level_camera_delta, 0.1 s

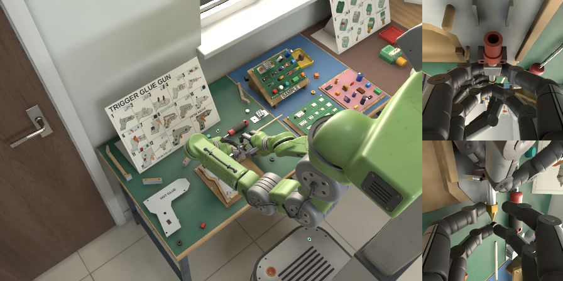R 142 1223 865, -41 73 54, -45 -68 58, 19, tips 18 -15 147, 18 20 146, -18 8 147, -18 -6 147. L 86 1213 827, 55 71 44, -61 -1 79, 13, tips 18 14 145, 18 -15 145, -18 -5 145, -18 4 145. Base. Camera 2009, 0 81 58, 100 0 0

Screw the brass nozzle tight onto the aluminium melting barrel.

R500501500501500501481t500513495i500484494m500484492r500516491 L502506498499500499487t500472484i501541475m500538471r500462470 B500500500
